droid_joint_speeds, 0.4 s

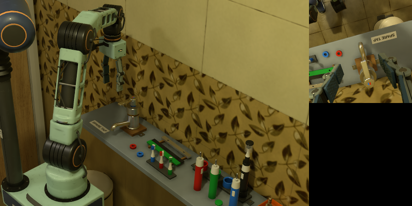R joints -19 11 11 92 -2 77 35, 430 213 261, 0 0 -100, 10 100 0, 74. Torso joints 286. Base. Camera -740 -1078 1181, 64 58 -50, 69 -73 3

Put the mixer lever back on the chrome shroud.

[-0.01, -0.02, 0.01, 0.02, 0.00, 0.00, 0.02, 0.46, 0.000, 0.000, 0.000, 0.000]
